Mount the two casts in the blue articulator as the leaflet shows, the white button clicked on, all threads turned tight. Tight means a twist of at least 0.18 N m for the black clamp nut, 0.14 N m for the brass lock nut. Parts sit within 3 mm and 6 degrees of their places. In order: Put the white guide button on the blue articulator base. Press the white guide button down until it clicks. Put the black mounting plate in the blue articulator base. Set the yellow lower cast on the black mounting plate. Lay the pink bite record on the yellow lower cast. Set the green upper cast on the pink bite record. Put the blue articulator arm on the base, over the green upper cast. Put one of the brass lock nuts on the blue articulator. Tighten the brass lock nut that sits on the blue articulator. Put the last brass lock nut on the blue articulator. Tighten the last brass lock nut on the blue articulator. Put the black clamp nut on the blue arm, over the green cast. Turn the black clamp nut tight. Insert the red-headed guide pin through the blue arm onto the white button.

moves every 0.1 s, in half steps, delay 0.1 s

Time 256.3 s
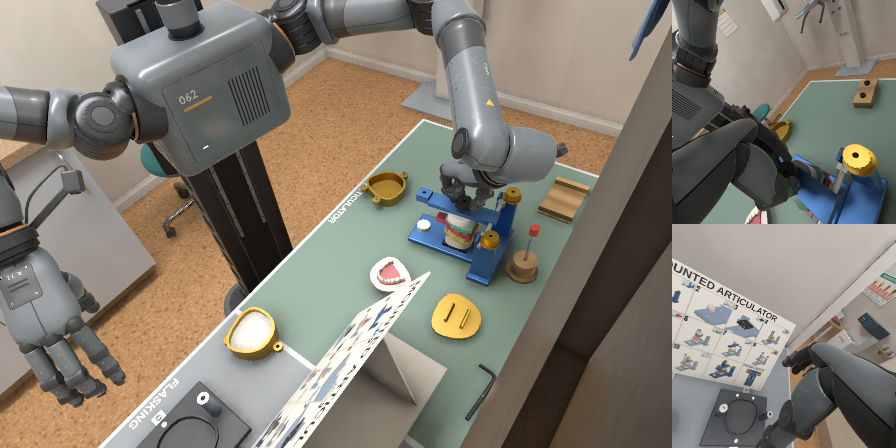C548 R410613313500600500549500413096t517487622i529606623m506607625r482607621e326564386 L539657397496600502550503413021t521472623i525434624m506435624r486457556e532589455

L498504500502554500500t495472489e495494491
R498500500 L498504500500540500500
L498504500500518500500t494471489
Lt494472489
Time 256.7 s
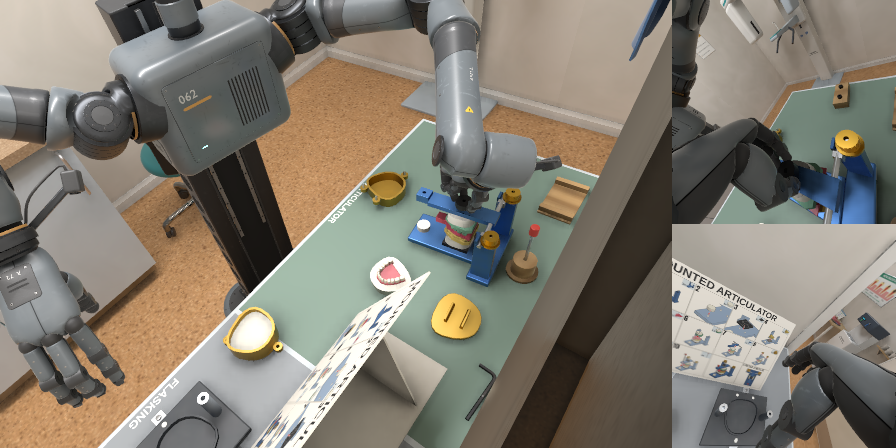C548 R409613312500600500549500413096t517487622i529606623m506607625r482607621e326563386 L539657397497600502528503404021t521472623i525433624m506435624r486457556e532588454

Lm500512495
Lt496479493i499513496m500509497
L502500502500500500500t502493499i500504499m500502499
L503498504500498500500t506501500i500499500m500499500
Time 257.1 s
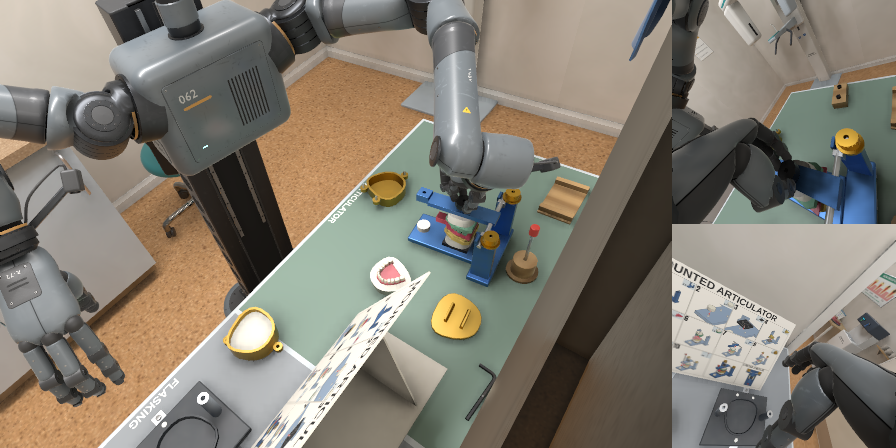C548 R409613313500600500549500413096t517487622i529606623m506607625r482607621e326563386 L539657397497600503527503404021t515472622i525433624m506436623r486457556e532588454

L503498504500494500500t505502500i500499500m500498500
L502498502500486500500t504502500i500498500m500497500
L502500502500472500500t502502500i500498500m500497500
R502500500 L500500502500462502500t502503500i500496500m500496500
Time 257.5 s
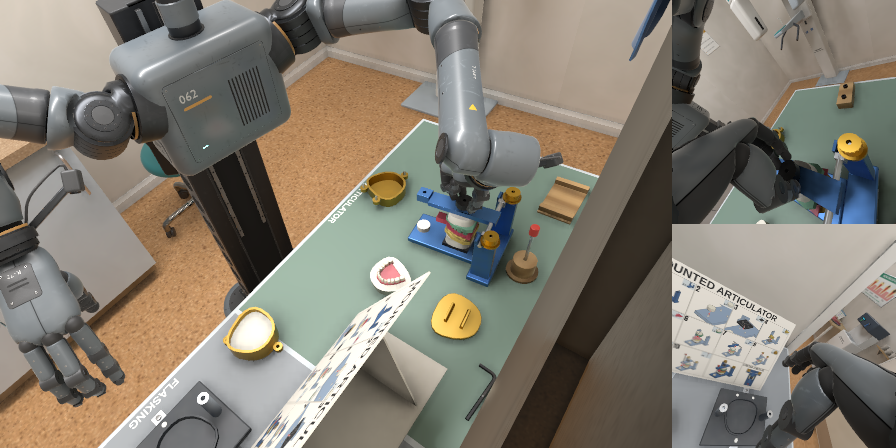C548 R410613313500600500549500413096t517487622i529606623m506607625r482607621e326563386 L539657397497600502535503406027t520476623i526431624m506433624r486457556e532588454

L500500502500460502500t501503500i500498500
L500500502500464500500e503496504
L500500502500478500500t498501500m500498500r500502504
R498498500 L500498500r500503506
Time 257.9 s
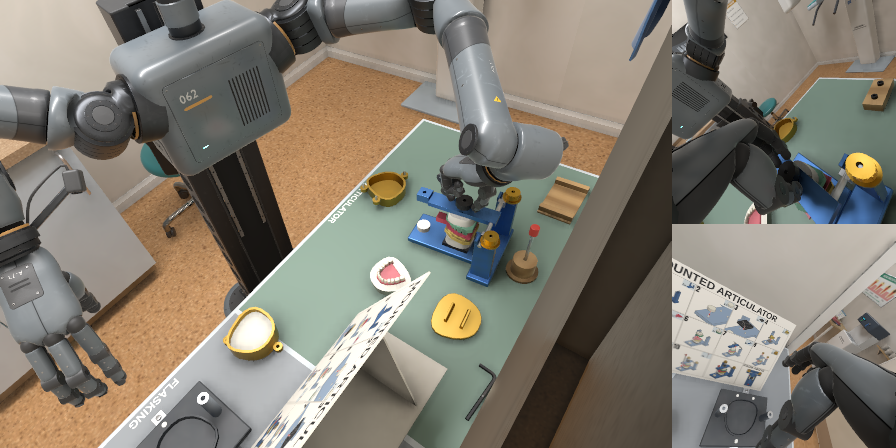C548 R410613313500600500549500413096t517487622i529606623m506607625r482607621e326564386 L539657398496600502559504420033t521478623i526428624m506430624r486457556e533588456

Lt497501501i500499500m500498501r500502508
R498500500
Lr500500504
Lt499497500i500502500m500503500r500500503
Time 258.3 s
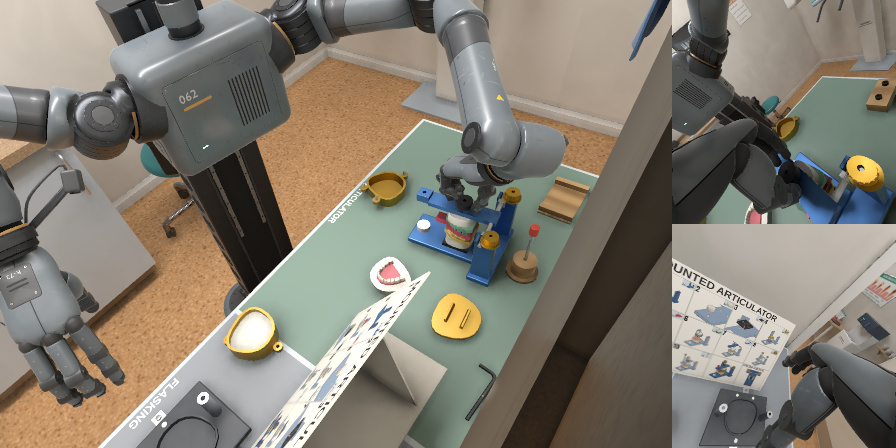C548 R410613312500600500549500413096t517487622i529606623m506607625r482607621e326563386 L539657397496600502560504420035t518480624i526427624m506427625r487460564e533588456

L500500500500502500500t499494500i500504500m500505500
Lm500505500
L500500500500502500500t500495500i500504500m500505500
Lt500501500i500504500m500504500
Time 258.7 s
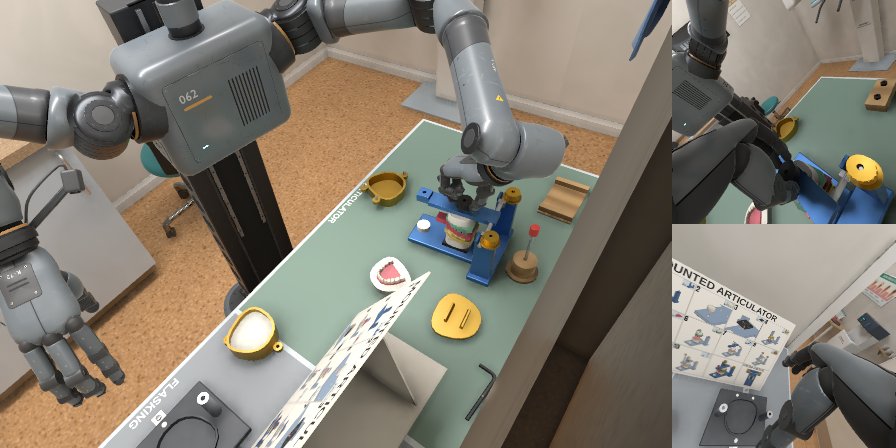C548 R410613313500600500549500413096t517487622i529606623m506607625r482607621e326563386 L539657397496600502559504420027t517475624i526431624m506432625r487460567e532588456

L498500500500502500500i500504500m500501500
L498500500500504500500t501491498i500503499m500504498r500500499
L500504498t502472491i499510497m500511495r500500497
L500508498500502500500t504461484i499515495m500517493
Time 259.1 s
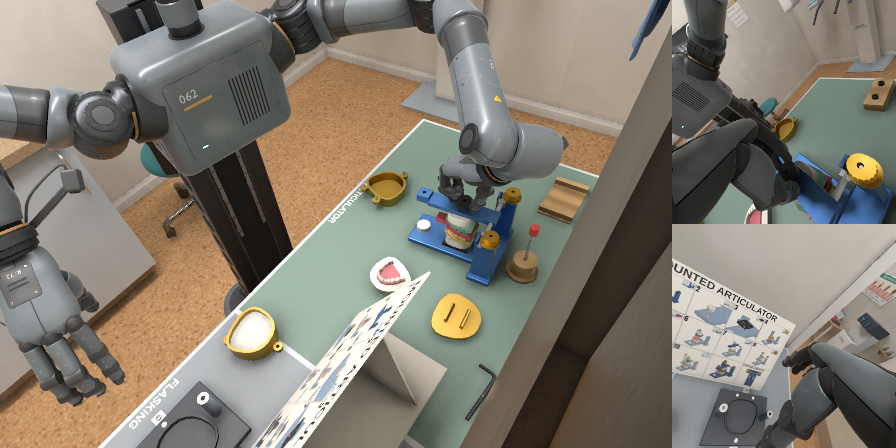C548 R410613313500600500549500413096t517487622i529606623m506607625r482607621e326563386 L539657397496600502558504418024t517475624i525434624m506434624r487460566e532588455

L500506500500502500500t503470489i499512496m500513494r500500497
L498506500t503469488i499514496m500515494r500500497
Lt503467487i499515495m500517493r500500497
Lt503465486i499516495r500500497
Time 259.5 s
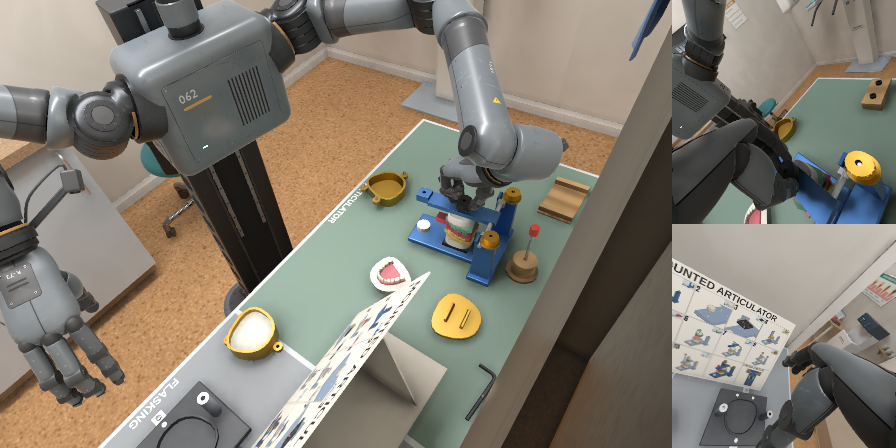C548 R410613313500600500549500413096t517487622i529606623m506607625r482607621e326563386 L539657397496600502557504418022t517472623i525434624m506434624r487460562e532588455

L498506500500504500500t503469488i499514496m500515494r500500497
L498506500500526500500t502471489i499513496m500514494
L498506500500544500500t502473490i499512496m500513495r500499497
L498506500502534500500t500475491i499511496m500512495
